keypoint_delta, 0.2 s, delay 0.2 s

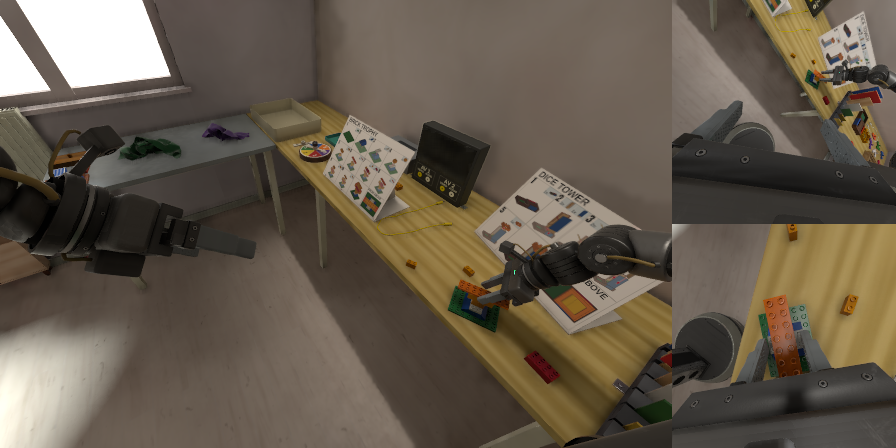R 404 614 399, -39 89 24, 53 0 85, 45. L -156 248 226, 54 74 40, 84 -41 -37, 110. Base. Camera 698, 0 67 74, 100 0 0

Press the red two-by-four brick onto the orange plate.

R500473493500499513511499506 L499500500 B500500500
